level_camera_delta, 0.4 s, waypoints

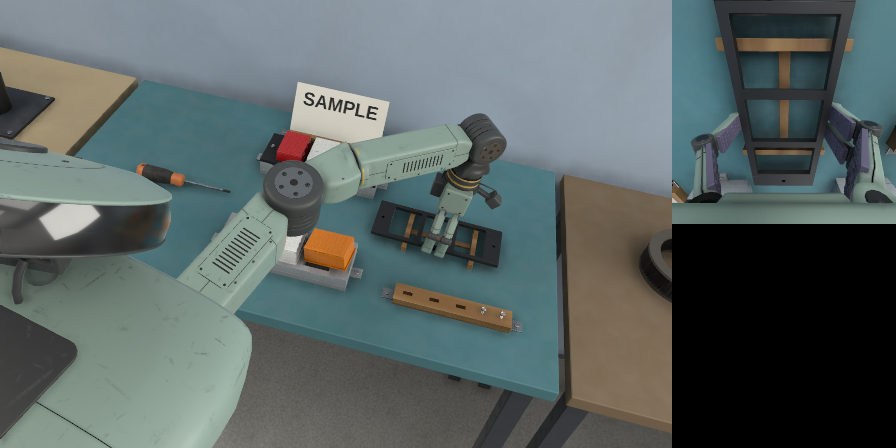R 293 873 882, -10 99 3, -27 0 -96, 99. Base. Camera 894, 7 70 71, 100 -10 0

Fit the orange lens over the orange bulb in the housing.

R499500500500500500515 B500500500
